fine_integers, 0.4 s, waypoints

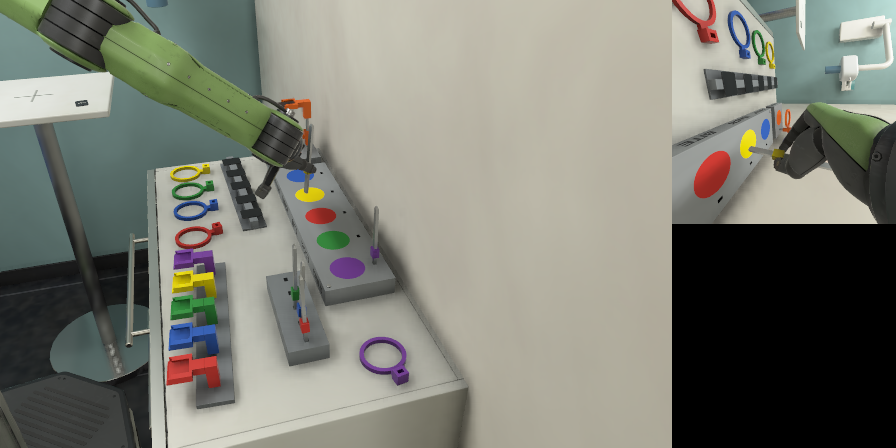R 325 -649 122, 67 -35 -65, 50 86 4, 3, tips 15 33 124, 16 58 125, 7 45 63, -10 43 56. Base. Camera -546 -1024 602, 79 29 -54, 34 -94 0
32530,-64864,12236,6162,22079,-2235,307,1504,3347,12380,1585,5797,12493,694,4512,6260,-1011,4278,5565,0,0,0

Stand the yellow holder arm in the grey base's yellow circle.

32318,-65068,12235,6163,22067,-2233,0,1578,4208,12133,1664,5054,12252,691,4514,6251,-1009,4281,5558,0,0,217
